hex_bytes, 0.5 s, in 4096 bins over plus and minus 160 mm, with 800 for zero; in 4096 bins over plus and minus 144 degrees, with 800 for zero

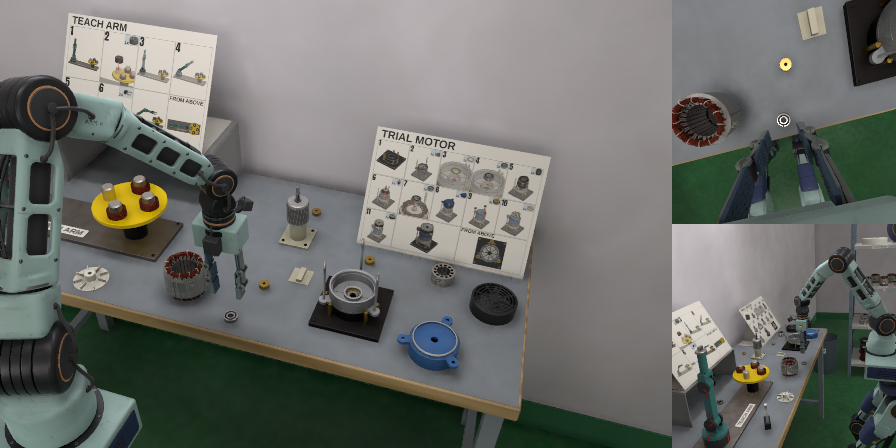R -202 953 967, 1 100 0, 96 -1 -28, 46. Base. Camera 1057, 2 63 78, 100 -3 0

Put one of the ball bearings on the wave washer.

7FE7FEA297FD801800AA2800800800
